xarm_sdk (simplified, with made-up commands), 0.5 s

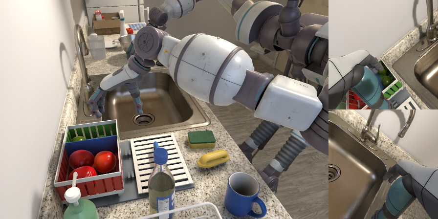R 555 -583 1004, -1 -1 -100, 100 -5 -1, 106, tips 22 -4 153, 30 121 155, 5 124 154. L 829 30 1089, 1 -2 -100, -93 37 -2, 107, tips 21 4 154, 30 -121 155, 6 -125 155. Base. Camera 933 648 1496, -32 -77 -55, -92 39 -1
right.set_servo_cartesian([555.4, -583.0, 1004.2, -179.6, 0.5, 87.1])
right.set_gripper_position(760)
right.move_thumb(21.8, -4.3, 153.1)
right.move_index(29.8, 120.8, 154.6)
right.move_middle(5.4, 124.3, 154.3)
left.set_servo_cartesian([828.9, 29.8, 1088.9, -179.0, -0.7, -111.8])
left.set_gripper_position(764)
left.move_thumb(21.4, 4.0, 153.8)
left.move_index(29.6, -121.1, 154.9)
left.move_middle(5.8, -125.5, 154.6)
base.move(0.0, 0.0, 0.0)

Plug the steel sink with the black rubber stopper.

right.set_servo_cartesian([464.0, -627.5, 1004.1, -179.5, 0.5, 72.3])
right.set_gripper_position(484)
right.move_thumb(21.8, 16.6, 153.1)
right.move_index(29.7, 100.0, 154.6)
right.move_middle(5.5, 103.2, 154.3)
left.set_servo_cartesian([765.1, 102.7, 1057.4, -179.4, 0.1, -93.2])
left.set_gripper_position(497)
left.move_thumb(21.4, -15.8, 153.6)
left.move_index(29.5, -100.5, 154.8)
left.move_middle(5.9, -104.3, 154.6)
